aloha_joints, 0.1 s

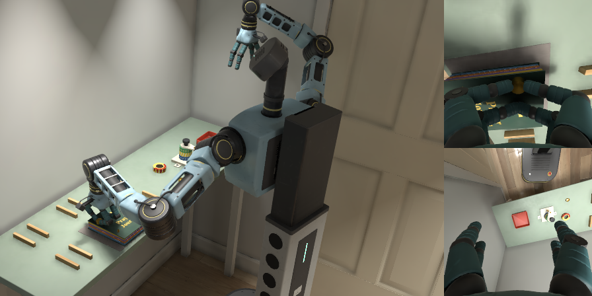R joints 150 49 -114 89 127 -114 -50, 406 -269 415, 0 0 -100, 0 100 0, 112, tips 19 -66 131, 19 66 131, -19 66 131, -19 -66 131. L joints -37 64 36 114 -105 93 13, 336 456 29, 1 -9 -100, 100 9 0, 10, tips 19 13 107, 19 -13 107, -19 -4 107, -19 3 108. Torso joints 642. Base. Camera -856 1266 1104, 58 -66 -48, -72 -69 8
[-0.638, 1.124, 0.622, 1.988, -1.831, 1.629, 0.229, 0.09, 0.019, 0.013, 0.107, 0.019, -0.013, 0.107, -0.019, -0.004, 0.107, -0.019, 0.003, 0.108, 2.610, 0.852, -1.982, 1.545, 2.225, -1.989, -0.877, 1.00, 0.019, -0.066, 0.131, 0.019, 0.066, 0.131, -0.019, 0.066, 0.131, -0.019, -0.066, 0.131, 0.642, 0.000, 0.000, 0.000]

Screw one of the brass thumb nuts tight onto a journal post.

[-0.648, 1.128, 0.624, 1.995, -1.834, 1.630, 0.152, 0.00, 0.019, 0.002, 0.099, 0.019, 0.003, 0.094, -0.019, 0.011, 0.093, -0.019, -0.012, 0.092, 2.610, 0.852, -1.982, 1.544, 2.225, -1.989, -0.878, 1.00, 0.019, -0.066, 0.131, 0.019, 0.066, 0.131, -0.019, 0.066, 0.131, -0.019, -0.066, 0.131, 0.642, 0.000, 0.000, 0.000]
